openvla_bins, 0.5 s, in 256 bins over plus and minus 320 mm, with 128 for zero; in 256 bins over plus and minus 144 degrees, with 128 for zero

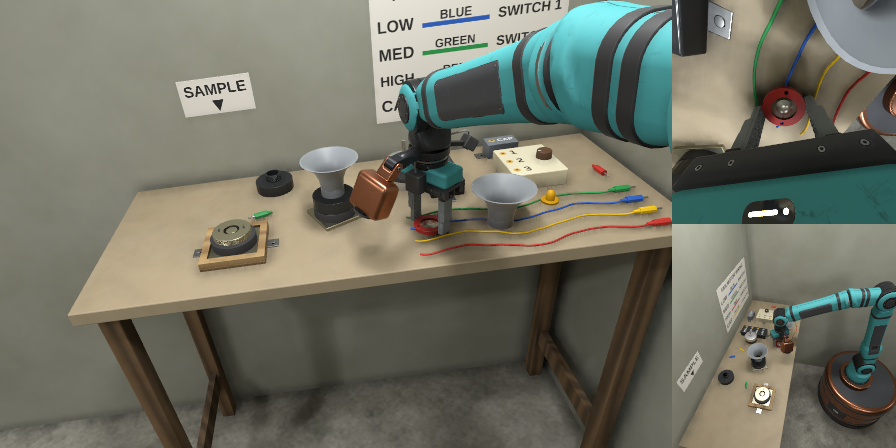R 174 -7 884, 11 83 54, 62 37 -69, 57. Camera 514, -11 -83 -55

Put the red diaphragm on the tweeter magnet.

120 113 118 128 129 129 109
